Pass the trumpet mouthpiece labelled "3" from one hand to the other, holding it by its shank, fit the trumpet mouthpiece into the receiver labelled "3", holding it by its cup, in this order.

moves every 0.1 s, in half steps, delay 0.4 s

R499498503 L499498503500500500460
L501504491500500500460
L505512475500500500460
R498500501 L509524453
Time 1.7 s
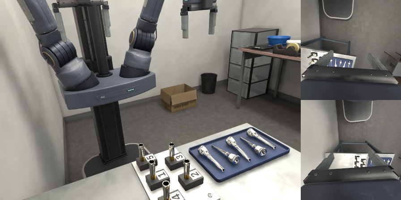C524 R454517392500600500587500549110e390455437 L541525431500600500587500549110e519457506

L512532436497502499460
L515542420495504497460
L518548411492506496460
L519554404491508497474
L519554406491508497500
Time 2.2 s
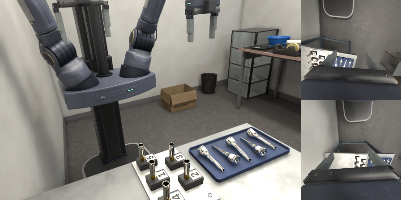C524 R454517392500600500587500549110e390455437 L542529424500600500587500548080e520458500

L519558406490508495500
L518560409488508495500
L518564411488510495500
L518568411487510493500
L517572413486510494500
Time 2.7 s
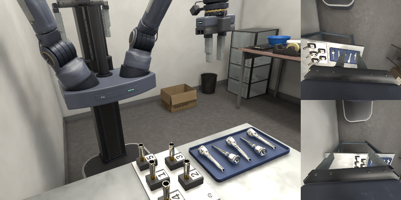C524 R454517392500600500587500549110e390455437 L548543399502600494590501543032e525468479

L516576417486512494500
L516580424488510495500
L514584429488508495500
L511580440491506497500
L509574453
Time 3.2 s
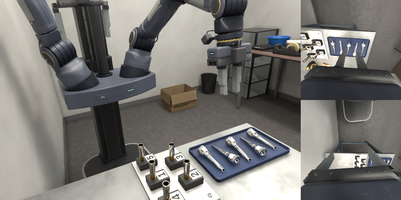C524 R454517391500600500587500549110e390455437 L552561375505599484594501535032e528483460

L505560469
L503540482
L501522491
L501508497
L501500502
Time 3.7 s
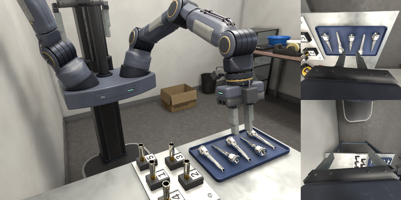C524 R454517391500600500587500549110e390455437 L556582359507597477596500529032e528505446

hold
hold
hold
hold
L497496503
hold
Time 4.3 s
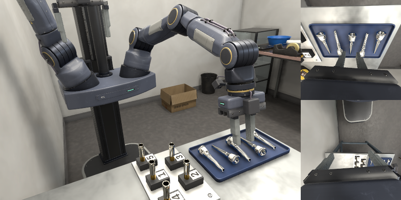C524 R454517392500600500587500549110e390455437 L556587357507597477596500529032e528511443

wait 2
L499508503
L499518503
L499530504502502499500
L499534504
L499532503
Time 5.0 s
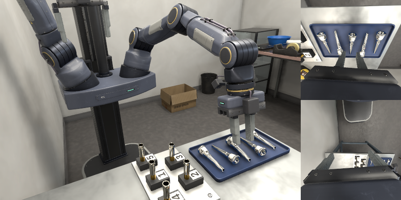C524 R454517392500600500587500549110e390455437 L556587357507597477596500529032e528511443

L498522501
L499516503
L501510502
hold
hold
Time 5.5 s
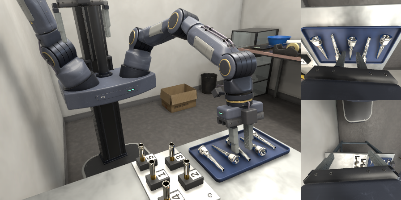C524 R454517392500600500587500549110e390455437 L556595357507597478596500528032e528515442

hold
R499498503500500500460 L499498503500500500468
R501498502500500500460
R501498502500500500460
hold
R499500503500500500460
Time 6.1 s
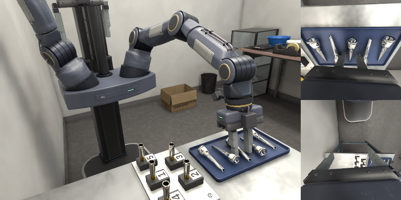C524 R454517392500600500587500549110e390455437 L556597357507597478596500528032e528517442

R499500503500500500467 L499498503
hold
hold
hold
hold
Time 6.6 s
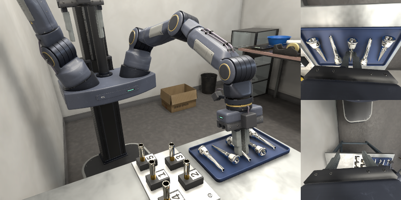C524 R454517392500600500587500549070e390455437 L556597357507597478596500528011e528517442

hold
hold
R506502500 L499492503
R518506499499498498500 L497478503
R535514498497496497500 L490460507501500502500
R549520497494490494500 L478444517501496504500
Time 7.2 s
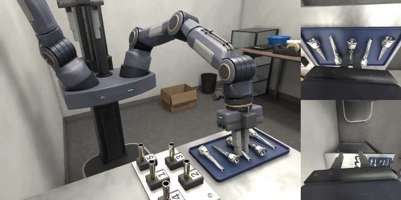C524 R454517392500600501587500549049e390455437 L556597357507597478596500528011e528517442

R557524495493484490500 L468440525507490508500
R555522496492480488500 L463446528512482513500
R549520495491478486500 L461458529516478518500
R544520495489476485500 L463464528517476520500
R541518496489476485500 L467470527517474520500
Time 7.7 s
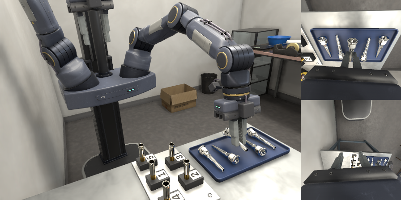C524 R462520390503600498585499553049e394455435 L553588359506597478595501531011e528510444

R541516496489476485500 L465472528517474522500
R541516496491478484500 L462472526517474522500
R539516496491476486500 L463472528517474520500
R537516499490476486500 L461474529517476520500
R535514498489478485500 L461476529517476520500
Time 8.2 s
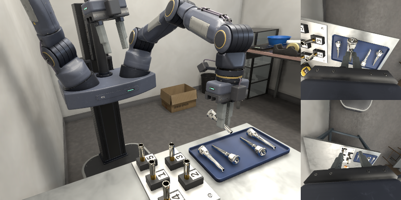C524 R475526389517598492571494570049e397456432 L544578366492599492585511551011e526504445

R533514498491478484500 L462476526517474520500
R533514498491476484500 L460474527517474522500
R531512499489476485500 L462476526517476522500
R529512499489476485500 L462478526517476520500
R529512499489476485500 L463480524517474520500
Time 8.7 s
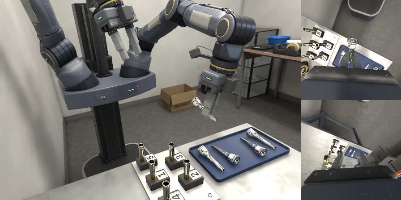C524 R486531387532594488553493584049e399457430 L534572373474597504568516571011e526503445

R527514500491476486500 L463480524517474520500
R527514500491476486500 L465480523517474520500
R525512501491478484500 L469480520517476520500
R523510501489478485500 L470482518517476522500
R523512501489476485500 L472484517517474522500
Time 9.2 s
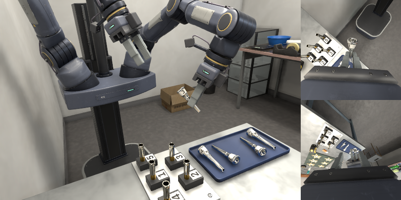C524 R494534386547588489532495595049e399459426 L524566379455589509546514588011e528501448

R525516501491478486500 L475484514515476521500
R525518501493482490500 L479486513514478517500
R525520501496488493500 L483490512510482514500
R520520502 L486492509507488510500e514502510
R511516501499498498500 L492494507504492507500
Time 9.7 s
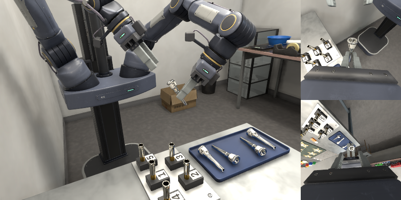C524 R501538386560580493511501599049e398462420 L516562384437577510523506597011e531499451

hold
R500500500
hold
L498498501
R499498503
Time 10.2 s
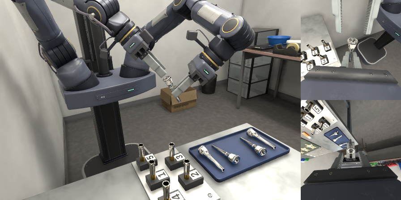C524 R506543386564577496503503600049e401466414 L513560385429570507510500600011e535498455

hold
R497496505
hold
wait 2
R504506501
R508516500
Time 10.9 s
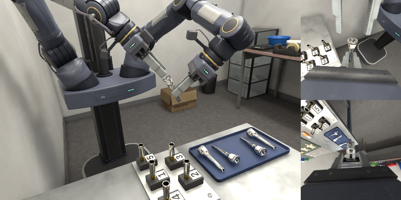C524 R506543386564577496503503600049e401466414 L513560385429570507510500600011e535498455

R515524500 L498500501
R517526501
R517524501 L499498503
R513520500
R508512500
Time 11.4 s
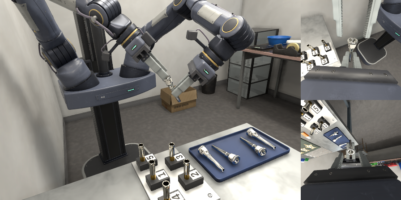C524 R507546386564577496503503600049e402467413 L513560385429570507510500600011e535498455

R504508501
hold
hold
R499498503
hold
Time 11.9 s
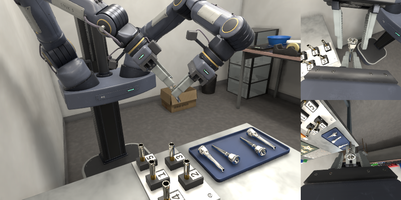C524 R511551386564577496503503600049e407469410 L512560385429570507510500600011e535498455

R499498503499500498460
R499498503499500498460
R498498501500500500460
hold
R499500503498500501466
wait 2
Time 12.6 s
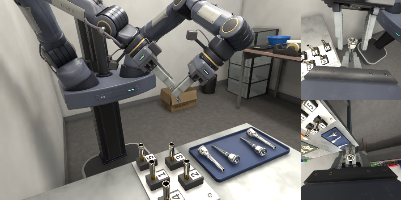C524 R511551386565576496503503600042e407470410 L512560385429570507510500599011e535498455

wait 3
L498498501502500499525
hold
R499498503500500500500
hold
L499498503
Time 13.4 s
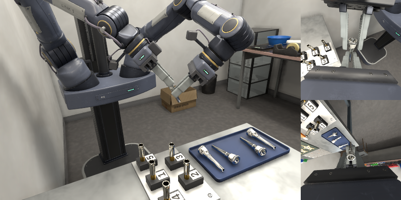C524 R511551386564576495503504600026e408469410 L512560385429570507510500599011e535498455

R500498500
L503494503
L513484502
R497496497 L528470504
R494496487 L538460509
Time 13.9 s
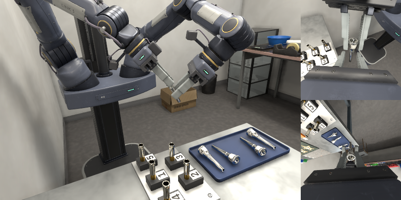C524 R511552386564577495503503600026e408469411 L512560385429570507510500599036e535498454

R491496471501500502500 L545454517
R488494455501500504500 L546454526
R488494441501500510500 L540460529
R486494429501500518500 L532466530
R490496421501500525500 L525474528
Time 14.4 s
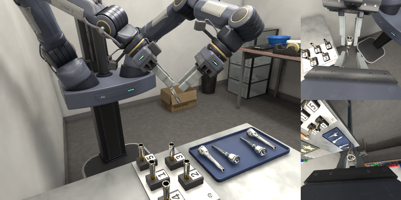C524 R511551383564577495503504600026e407470410 L519554386429570507510500599036e535498455

R492500419503502529500 L515482522
R495506422501502531500 L509490514
R498512432502500533500 L502494508
R500520446503500530500
R501526462501500525500
